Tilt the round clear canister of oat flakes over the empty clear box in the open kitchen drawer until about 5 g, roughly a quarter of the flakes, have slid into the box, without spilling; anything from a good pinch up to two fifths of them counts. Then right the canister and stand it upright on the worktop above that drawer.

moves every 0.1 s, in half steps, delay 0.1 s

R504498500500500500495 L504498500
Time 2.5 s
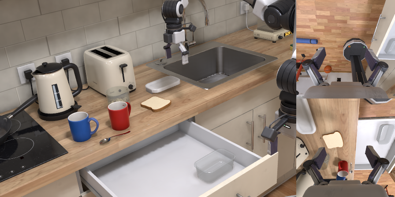C526 R517646626500600500559500419095e561567687 L573646438500600500441500581096e631558480

R498500501502498499500
R488504502504494498488
R472508504508488498500
R460510501512482496490
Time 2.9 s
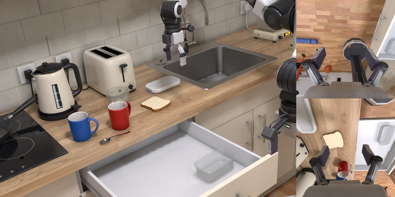C526 R515647627501600502561501421082e561565685 L573646438500600500441500581096e631558480

R448512501516476496500
R440512498519472494491
R436512500519468494500
R436510500520468496493
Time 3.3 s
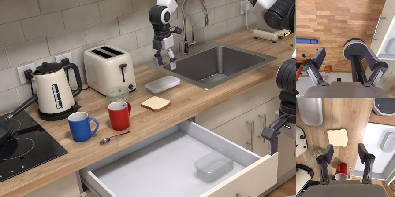C526 R504650627505599513573506432063e554556668 L573646438500600500441500581096e631558480

R439508501522466495500
R443506499522468495492
R444506498521466493500
R447506499521468493493
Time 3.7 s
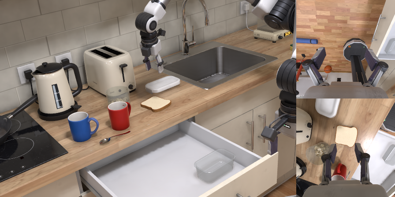C526 R491652627505596528587510451047e547555648 L573646438500600500441500581096e631558480

R448506501522466495500 L503500501
R448506501522468495500
R451506502522466495500
R453508501522466495500 L504498500
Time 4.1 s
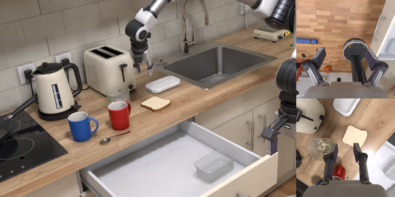C526 R480654627503591542596510473040e541560633 L573646438500600500441500581096e631558480

R455508501522466495500
R456508503522468495500
R459510504521468493500
R463512507521468493500
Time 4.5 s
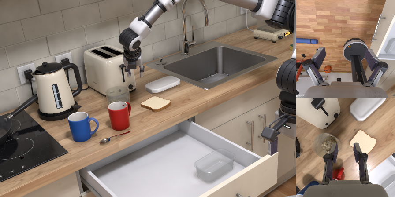C526 R471656627496584555600507496040e537568622 L573646438500600500441500581096e631557480

R470512507520470496500
R477512508517474498500
R486512508512480498500
R492510507510484497500
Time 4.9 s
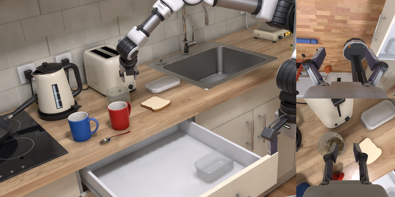C526 R465659628489577563599502515040e535575617 L573646438500600500441500581096e631557480

R498508505508490498500
hold
hold
hold
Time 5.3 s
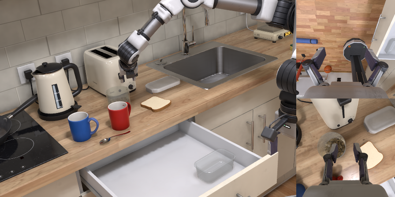C526 R464661629486574566598500521040e534577615 L573646438500600500441500581096e631557480

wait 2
R507496501
R507494501
R507494501
hold
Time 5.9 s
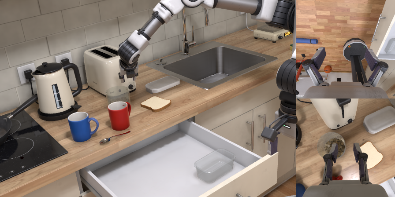C526 R464661629486574566598500521040e534577616 L573646438500600500441500581096e631557480

hold
hold
R503506505
R500516509
R499530514
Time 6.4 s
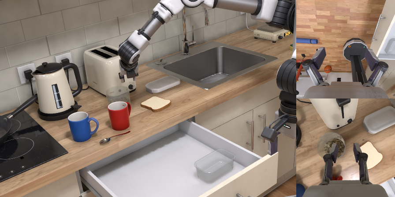C526 R464662629486574566598500521040e534577616 L573646438500600500441500581096e631557480

R498538517
R499546519498500501500
R497544520
R498542517
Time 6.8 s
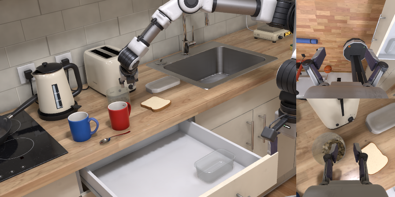C526 R463670633486575565598500521040e533582616 L573646438500600500441500581096e631557480

R500534513
R502524508
R504516507
hold
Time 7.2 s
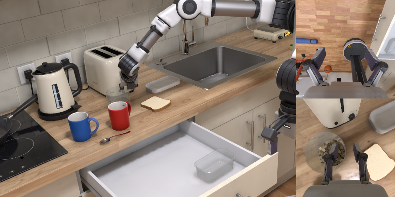C526 R462677635486575565598500521040e531588617 L573646438500600500441500581096e631557480

R504500503
hold
R504498500500500500460
R504498500
hold
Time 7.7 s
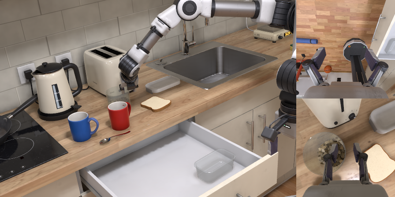C526 R462677636486575565598500521039e531589617 L573646438500600500441500581096e631557480

hold
hold
hold
hold
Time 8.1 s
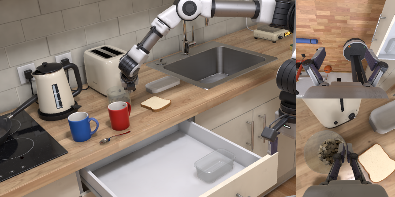C526 R462678636486575565598500521005e531589617 L573646438500600500441500581096e631557480

hold
hold
R504484500501500502500
R509468500
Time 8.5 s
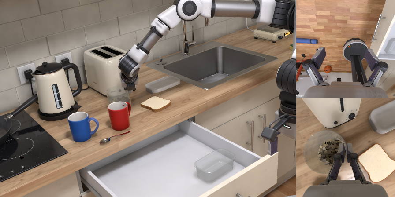C526 R462678636486575565598500521005e531589617 L573646438500600500441500581096e631557480

R520448496501498502500
R537434493
R564434484503498501500
R587444476502496499500
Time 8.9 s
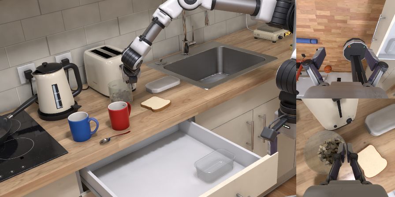C526 R466668635484574565597501522005e533580619 L573646438500600500441500581096e631557480

R602462465497494495500
R608474455490496490500
R608484448483496482500
R606488440479496477500
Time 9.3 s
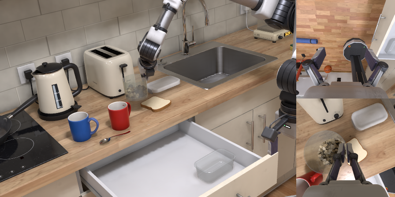C526 R485662627484577562596499527005e539564622 L573646438500600500441500581096e631558480

R603494438477496474500
R602500431476496472500
R597506427476496472500
R595512424476496472500
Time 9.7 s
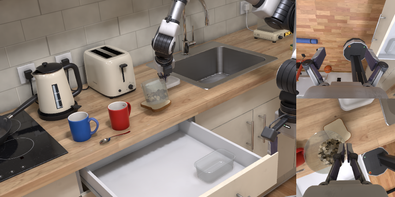C526 R504661614495587549594487531005e546554621 L573646438500600500441500581096e631558480

R591516421476496472500
R589520420476496472500
R585524418474496473500
R583528419475498475500
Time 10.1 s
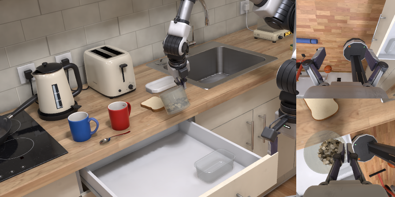C526 R521665599509593536590476537005e550550611 L573646438500600500441500581096e631558480

R582532417477498474500
R580534416479498475500
R578538417479498475500
R576540418479500477500
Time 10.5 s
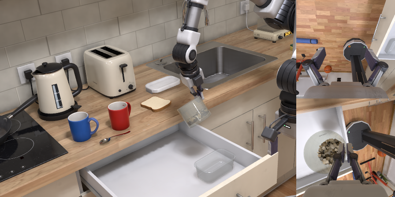C526 R536671583524594525584467543005e554551597 L573646438500600500441500581096e631558480

R577544420480500479500
R576546422482502480500
R575548425483502482500
R573550429484502484500
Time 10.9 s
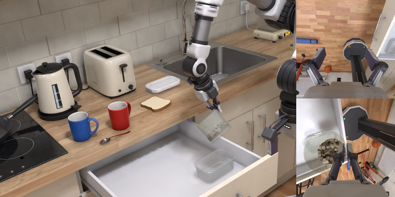C526 R550680567536592515579461547005e558557581 L573646438500600500441500581096e631558480

R565546440486502487500
R557540451489502488500
R544530465491502491500
R533522473493500495500
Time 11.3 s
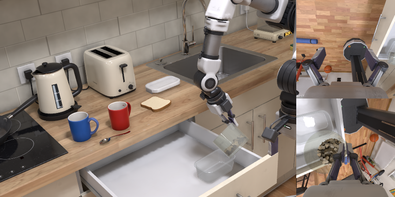C526 R562688556544589508576458550005e563565569 L573646438500600500441500581096e631558480

R519514485
hold
hold
hold
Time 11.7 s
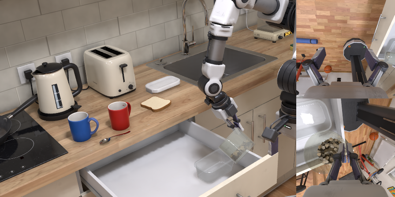C526 R565691553545589506575458551005e565568565 L573646438500600500441500581096e631557480

hold
hold
R501498502
R499500503
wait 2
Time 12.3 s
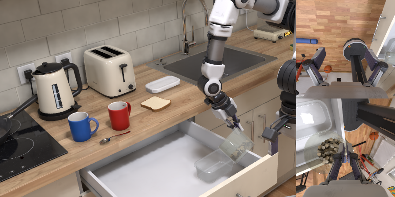C526 R565691553545589506575458551005e564568565 L573646438500600500441500581096e631558480

hold
R498502505494500494500
R495506507489500488500
R491510512485500481500
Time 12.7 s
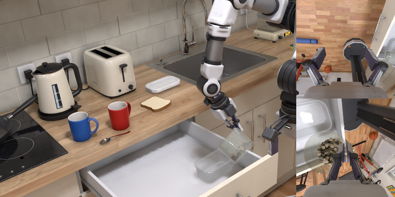C526 R564691554547588505574457552005e563569566 L573646438500600500441500581096e631558480

R486514512481500478500
R485516515479500473500
R485518515478500471500
R486516517478502471500
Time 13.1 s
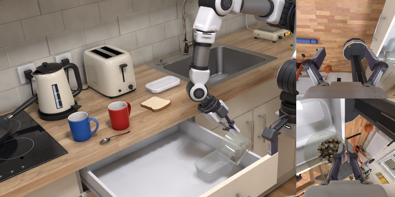C526 R562694556561579494567453557005e552575574 L573646438500600500441500581096e631558480

R484514518479502473500
R484508516479500473500
R484504516479500475500
R485502515480500476500
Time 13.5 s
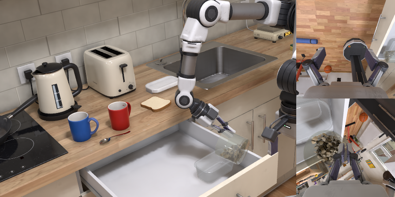C526 R558697559574565483558450564005e542586583 L573646438500600500441500581096e631557480

R487500514481500478500
R489500513482500480500
R490500510485500481500
R491500509486502483500
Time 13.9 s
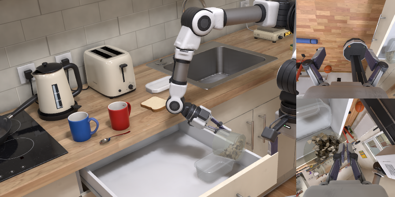C526 R555697561583551476551450571005e538596589 L573646438500600500441500581096e631557480

R493500508487500484500
R495500507488500486500
R495500507491500487500
R497500506493500490500
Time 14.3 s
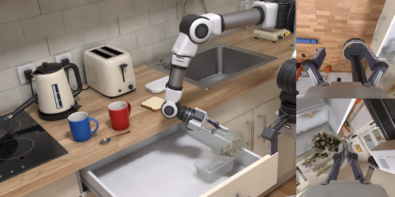C526 R553698563588540473545451575005e536603592 L573646438500600500441500581096e631557480

R497498504493500492500
R501498502
hold
hold
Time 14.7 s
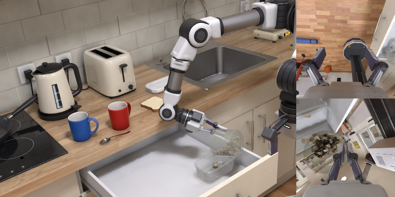C526 R552698564589535471543452576005e535607593 L573646438500600500441500581096e631557480

hold
hold
hold
hold
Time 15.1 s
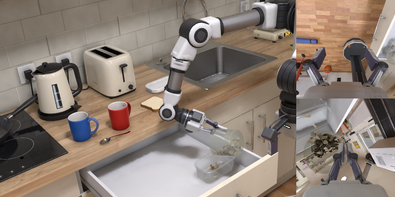C526 R552698564589535471543452576005e535607593 L573646438500600500441500581096e631557480

hold
hold
hold
hold
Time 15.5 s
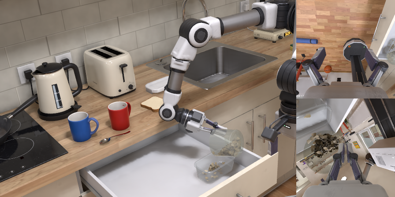C526 R552698563589535471543452576005e535607593 L573646438500600500441500581096e631557480

hold
hold
hold
hold
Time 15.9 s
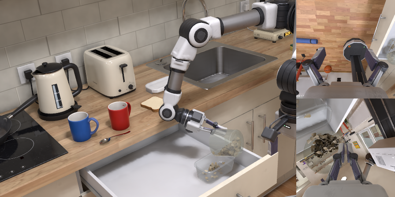C526 R552698563589535471543452576005e535607593 L573646438500600500441500581096e631557480

hold
hold
hold
R504498495496500497500
R506498490495500496500
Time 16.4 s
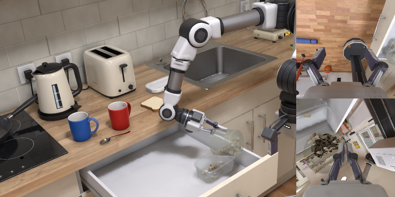C526 R552698563589535471543452576005e535607593 L573646438500600500441500581096e631557480

R505498493494500494500
R502500499
R501500502498502496500
R501498502
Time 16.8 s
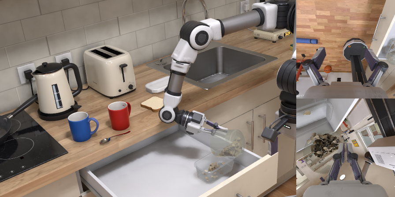C526 R553698562590531471542453578005e536610592 L573646438500600500441500581096e631557480

hold
hold
hold
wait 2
R506498499504500507500
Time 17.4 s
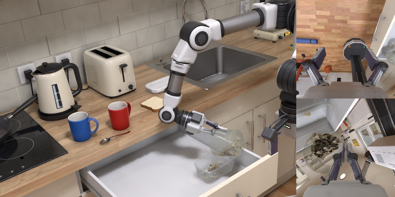C526 R553698562590531470542452577005e535610593 L573646438500600500441500581096e631557480

R511496494509498513500
R516494491513498520500
R518494490516498521500
R516494491516500521500
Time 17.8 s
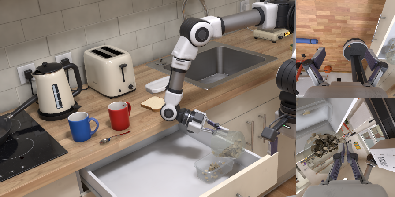C526 R554698561588539472545452575005e536605591 L573646438500600500441500581096e631557480

R511496492511500517500
R502496499501500502500
R493498508492500489500
R489502513485500481500
